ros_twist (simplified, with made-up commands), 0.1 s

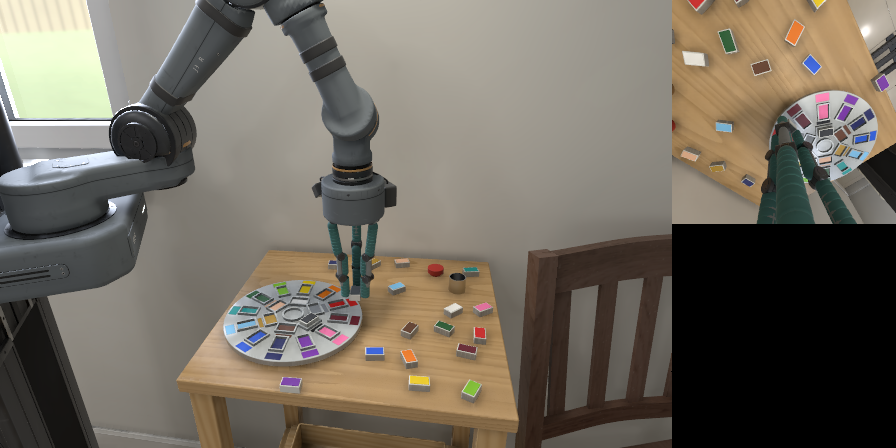R 504 -75 65, 0 0 -100, -40 -92 0, 23. Base. Camera 307 -753 500, 22 89 -41, 97 -26 -4

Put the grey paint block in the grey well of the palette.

twist: {linear: {x: -0.113, y: 0.043, z: 0.010}, angular: {x: 0.01, y: 0.01, z: 0.67}}
gripper: {position: 0.020}
cmd_vel: {linear: {x: 0.000, y: 0.000}, angular: {z: 0.00}}
